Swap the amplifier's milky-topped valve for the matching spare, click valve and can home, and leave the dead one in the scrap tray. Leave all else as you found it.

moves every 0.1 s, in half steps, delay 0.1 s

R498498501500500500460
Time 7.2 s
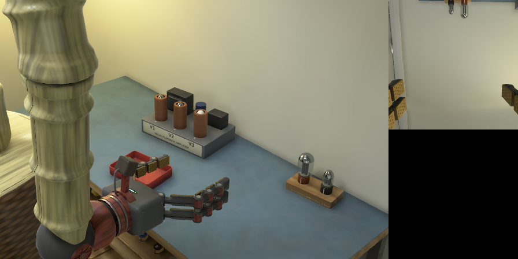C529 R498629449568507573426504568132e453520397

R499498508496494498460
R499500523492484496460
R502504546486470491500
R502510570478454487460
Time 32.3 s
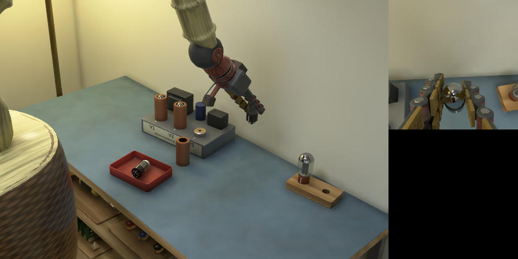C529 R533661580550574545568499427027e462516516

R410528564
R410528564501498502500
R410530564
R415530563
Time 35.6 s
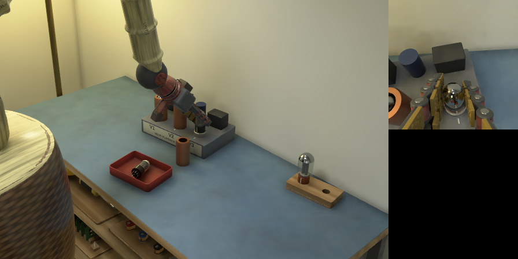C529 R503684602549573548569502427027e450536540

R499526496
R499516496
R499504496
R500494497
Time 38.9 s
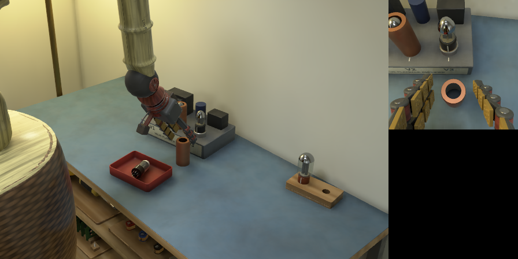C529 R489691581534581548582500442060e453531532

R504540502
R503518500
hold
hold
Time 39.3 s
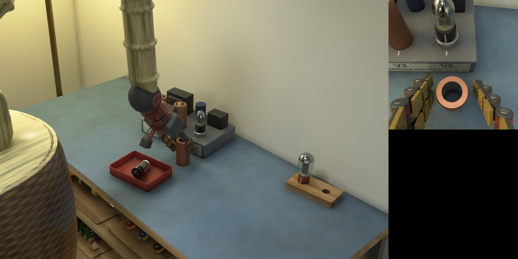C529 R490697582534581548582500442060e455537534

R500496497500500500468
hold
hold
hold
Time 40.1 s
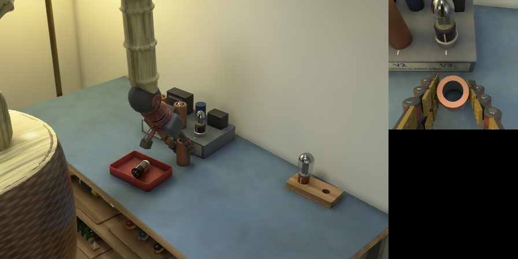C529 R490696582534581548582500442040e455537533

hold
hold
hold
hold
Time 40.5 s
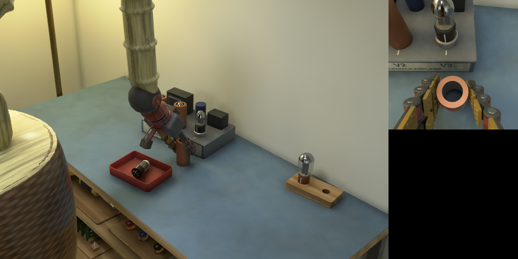C529 R490696582534581548582500442039e455537533

R499488498
R499474498
R500442500
R502416503
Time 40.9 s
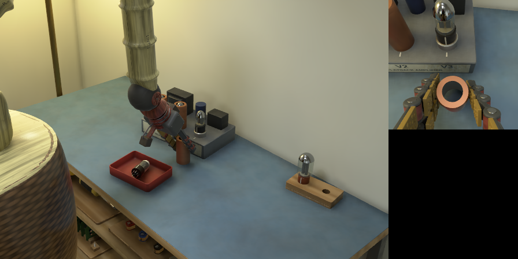C529 R490692581534581548582500442039e454533532

R507396510
R513394518
R522398533
R530408547
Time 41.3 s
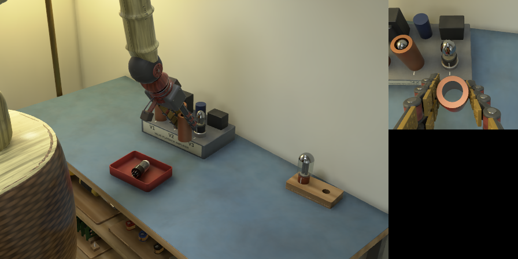C529 R492672585534581548582500442039e448516526

R541422562
R546438568
R541462562
R532484546
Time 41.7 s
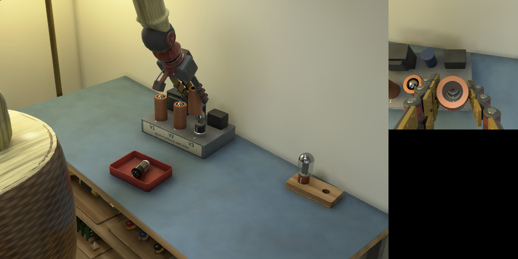C529 R500660599534581548582500442039e446511526

R517496522
hold
hold
R499494496
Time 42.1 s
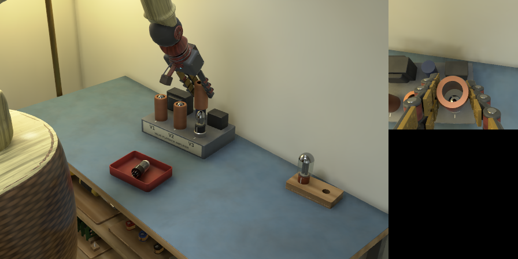C529 R502660602534581548582500442039e447512527

hold
hold
hold
R500498500
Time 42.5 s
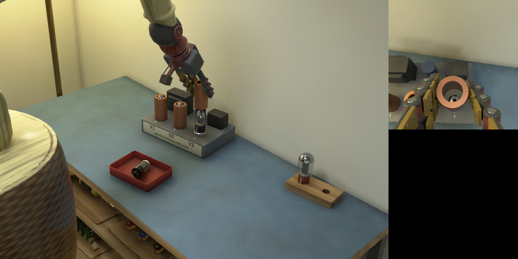C529 R502660602534581548582500442039e447512527

hold
hold
hold
R499514496
R499536496
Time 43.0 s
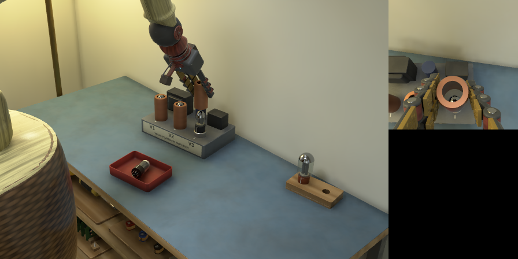C529 R502661602534581548582500442039e447513527

R499560496
R499566498
R499560498
R499546498
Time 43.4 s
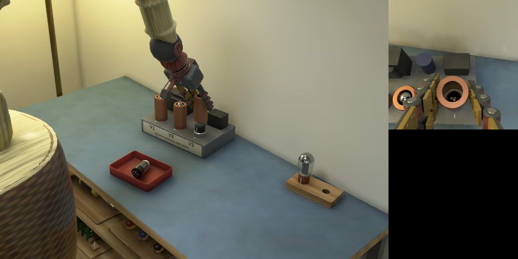C529 R502674602534581548582500442039e451523532

R499524496
hold
R500496497
hold
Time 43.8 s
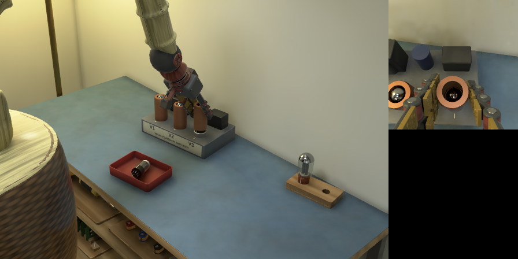C529 R502677602534581548582500442039e451526533

hold
R500504500
R500512500
R499518498
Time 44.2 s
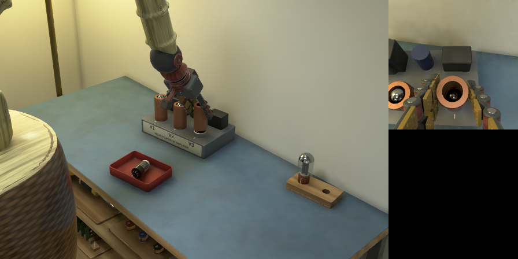C529 R502679602534581548582500442039e452527533

R500520497
R499522496
R499530496
R500530497
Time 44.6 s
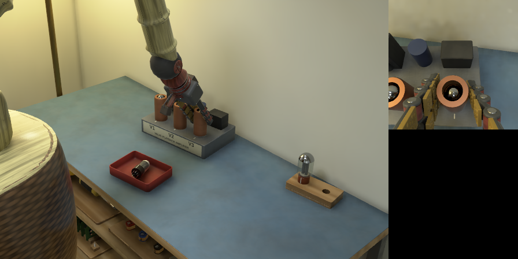C529 R502684602534581548582500442039e453532535

R499530496
R499534496
hold
R499526498
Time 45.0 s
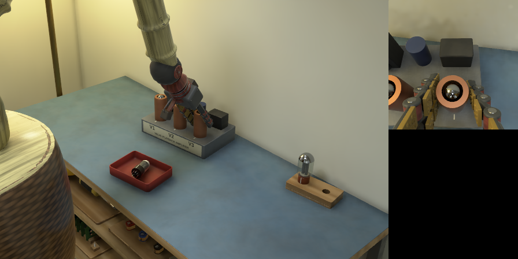C529 R502685602534580549582501442040e454534535

hold
hold
R499508498
R500496497
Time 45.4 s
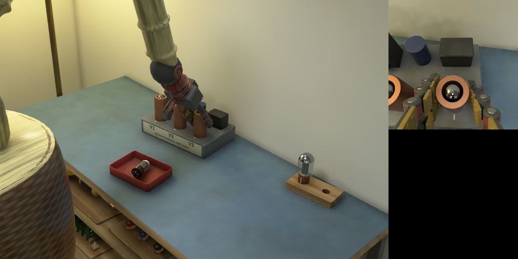C529 R502685602534580549582500442039e454534535

R500492497
hold
hold
R499492498500500500521
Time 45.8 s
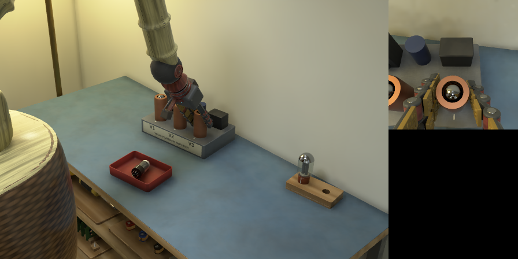C529 R502685602534580549582500442039e453533535

hold
hold
hold
hold
R500498497
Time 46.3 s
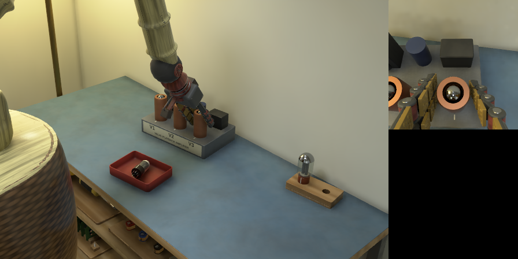C529 R502685602534581548582500442056e453532535

hold
hold
R499494496
R493480488
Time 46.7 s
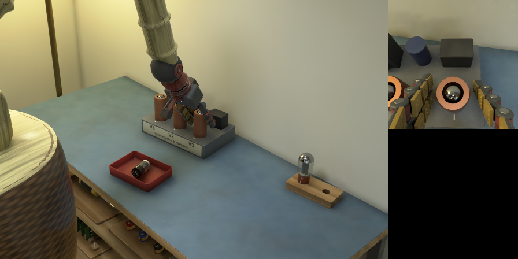C529 R502684602534581548582500442060e453532535

R485462476
R475440463
R468428457
R465420453
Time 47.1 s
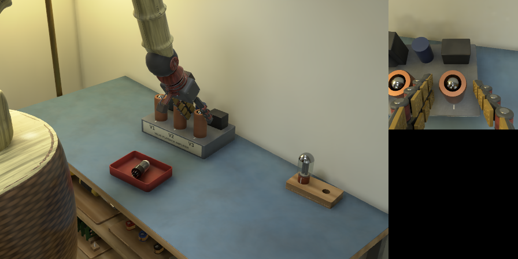C529 R498675596534580549581500442060e450521530

R465422453
R473434460
R480452470
R490474483
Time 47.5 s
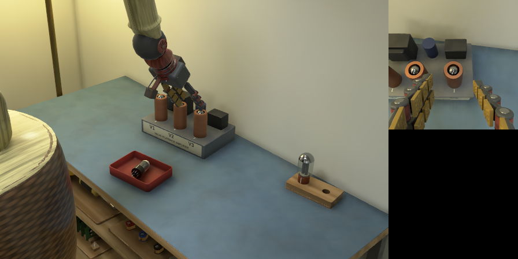C529 R492662589534580549582500442060e445509523

hold
hold
hold
hold
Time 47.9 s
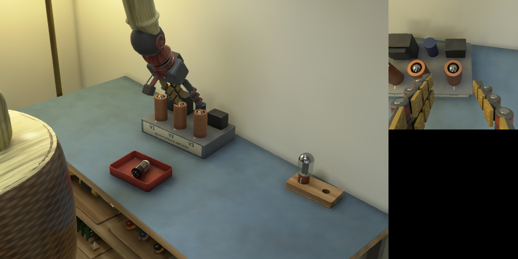C529 R492661588534581548582500442060e444508522

hold
R499496496
R499494496
hold
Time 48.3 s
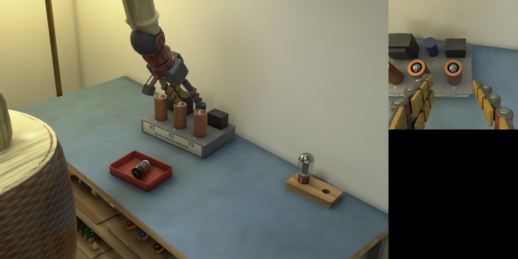C529 R492660588534581548582500442060e444507522

hold
hold
hold
hold
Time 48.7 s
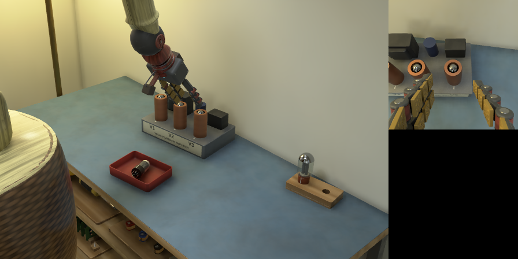C529 R492660588534581548582500442060e444507522

hold
hold
hold
hold
